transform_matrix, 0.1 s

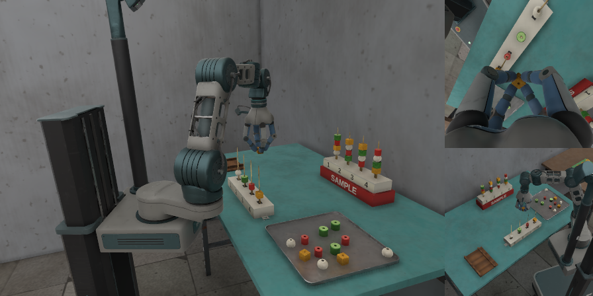R 382 296 226, 0 0 -100, 97 23 0, 19, tips 0 -20 156, 19 0 156, 0 18 157, -18 0 156. Base. Camera 354 -828 574, -10 95 -29, 99 9 -6
matrix: -0.227 0.974 0.002 0.382 0.974 0.227 -0.003 0.296 -0.004 0.001 -1.000 0.226; gripper: 0.019; thumb: 0.000 -0.020 0.156; index: 0.019 0.000 0.156; middle: 0.000 0.018 0.157; ring: -0.018 0.000 0.156
base: 0.000 0.000 0.000

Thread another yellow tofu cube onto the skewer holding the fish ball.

matrix: -0.286 0.958 0.002 0.350 0.958 0.286 -0.003 0.339 -0.004 0.001 -1.000 0.240; gripper: 0.004; thumb: 0.000 -0.016 0.154; index: 0.012 0.000 0.153; middle: 0.000 0.011 0.153; ring: -0.012 0.000 0.153
